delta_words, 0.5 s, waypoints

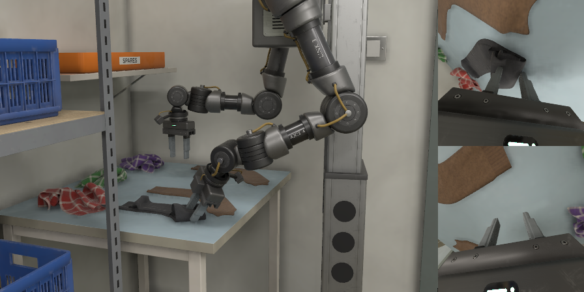R -144 354 1765, 0 100 0, -83 0 56, 50. L -76 429 1341, -47 81 35, 25 50 -83, 37. Base. Camera 1236, 0 18 98, 100 1 0

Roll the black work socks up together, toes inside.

R left 1 L left 1 down 1 away 1 tipaway 0 close 8 B500500500
